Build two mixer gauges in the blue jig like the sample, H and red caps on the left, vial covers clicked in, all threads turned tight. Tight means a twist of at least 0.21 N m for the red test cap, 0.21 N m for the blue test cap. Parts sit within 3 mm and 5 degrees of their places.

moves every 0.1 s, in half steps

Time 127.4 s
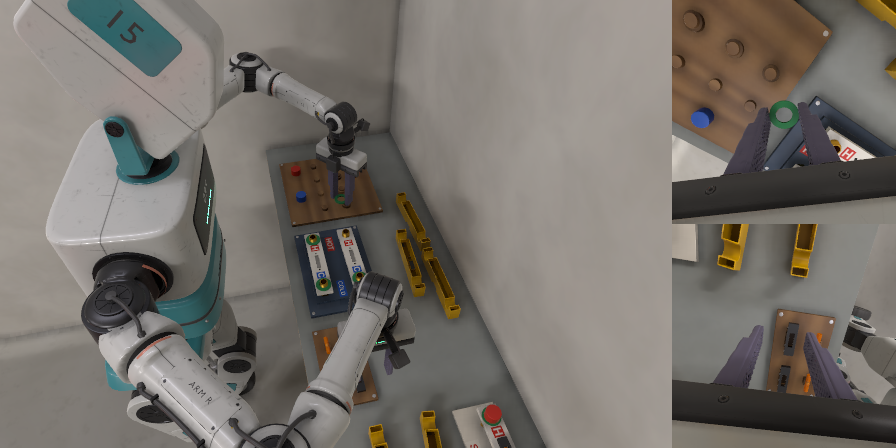C547 R514723360500600500402500479053e480648294 L501730489500600501581500442037e440656535

L511510388
L510514404
L506514426
L505512448
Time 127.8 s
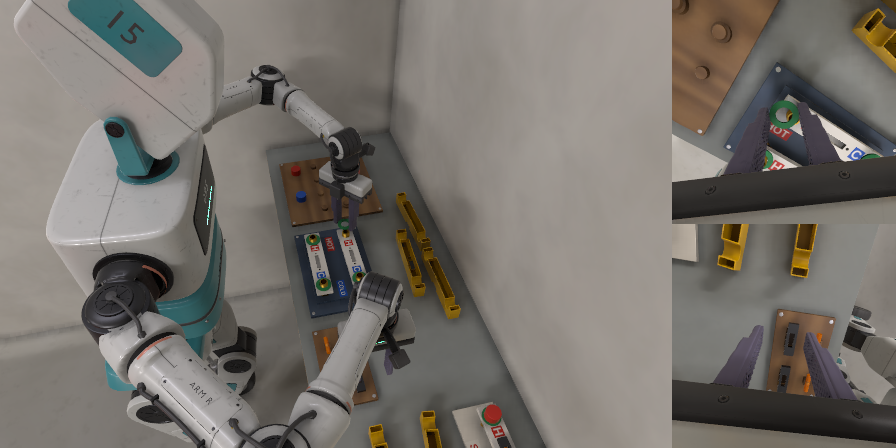C547 R514723360500600500402500479053e480648294 L503733469500600500581501442037e453661527

L503508470
L502504486
hold
hold
hold
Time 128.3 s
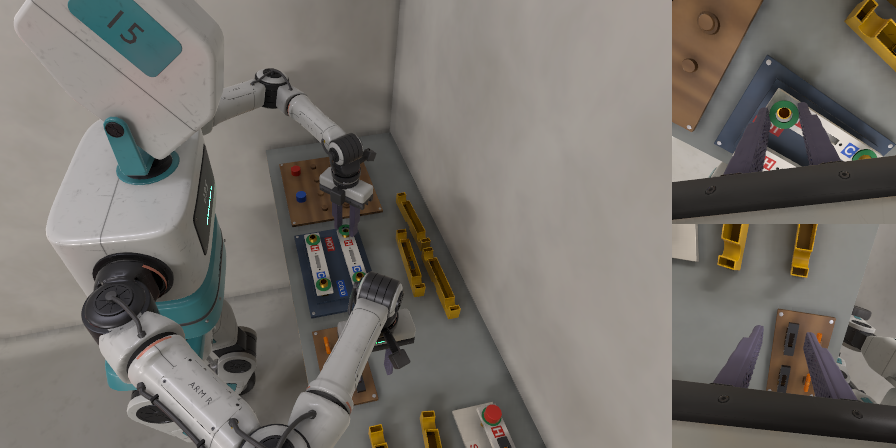C547 R514723360500600500402500479053e480648294 L503734466500600500581500442037e456662525

hold
L500502500
L500504500
L500508500
L500510500
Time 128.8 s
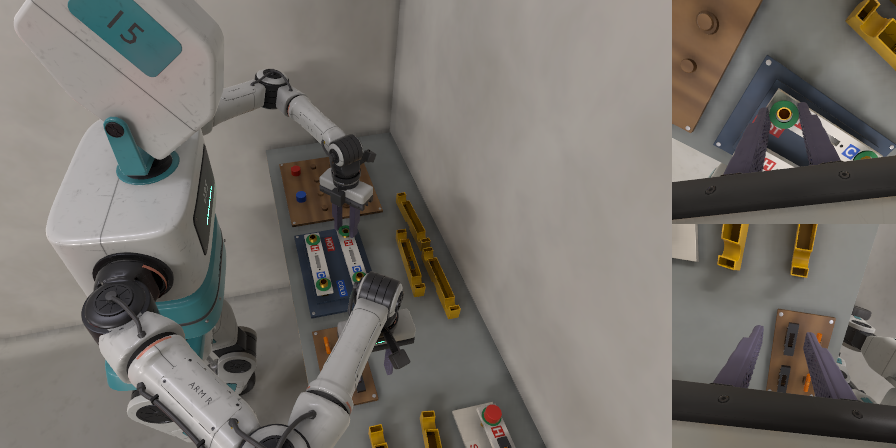C547 R514723360500600500402500479053e480648294 L503735466500600500581500442037e456662525

L500510500
L500510500
L500512500
L500510500
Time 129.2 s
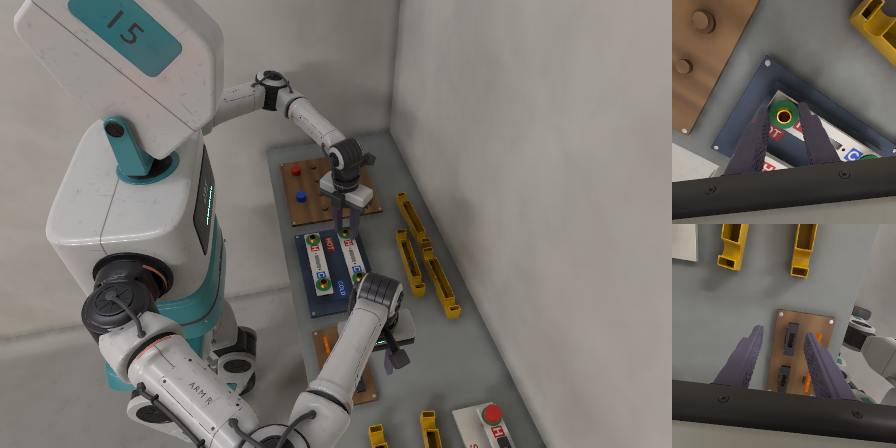C547 R514723360500600500402500479053e480648294 L503737466500600500581500442037e456663524

hold
L500502500500500500512
hold
hold
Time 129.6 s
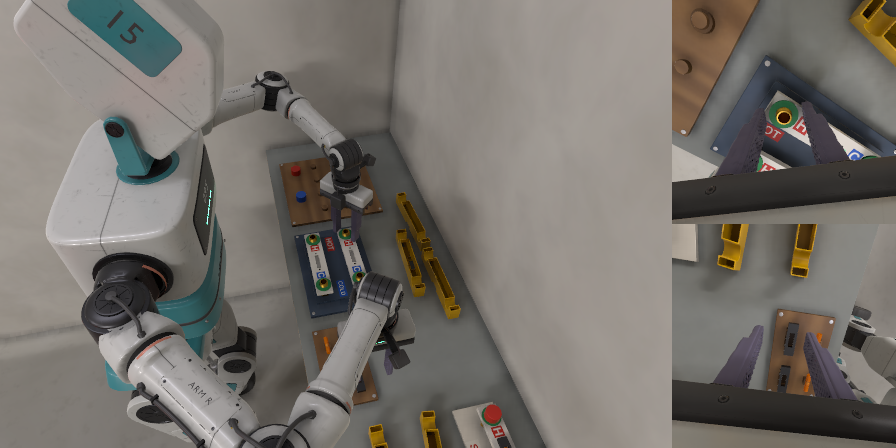C547 R514723360500600500402500479053e480648294 L503738466500600500581500442048e456664524

hold
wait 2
L500486502500500500494
L497472504500496500500
L489464514500474500500
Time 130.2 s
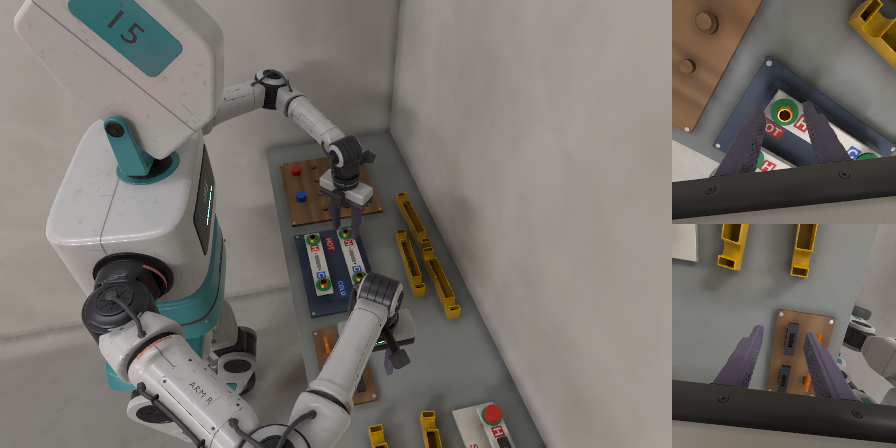C547 R514723360500600500402500479053e480648294 L503735467500600500582500443047e455662525

L479464531500450500500
L461476552500424500500
L447490572500406500500
L434498588500398500500
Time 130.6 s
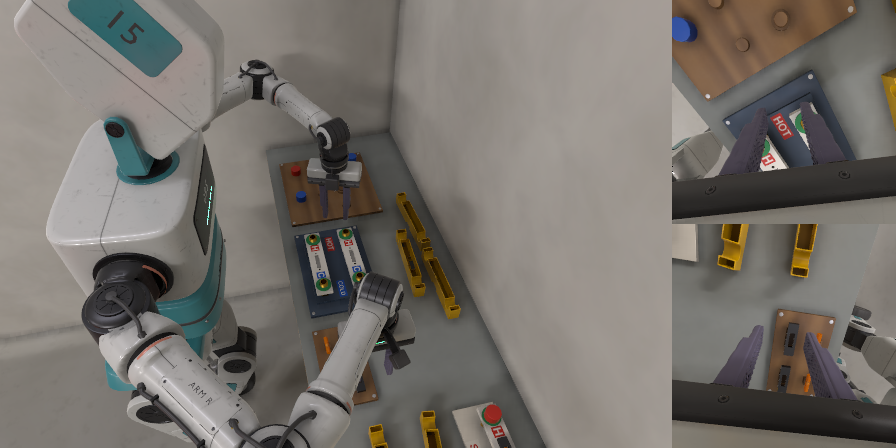C547 R514723360500600500402500479053e480648294 L496729475500600500599500484043e443659533

L429500600500396500500
L424502601500396502500
L429502596500396502500
L440510581500400502500
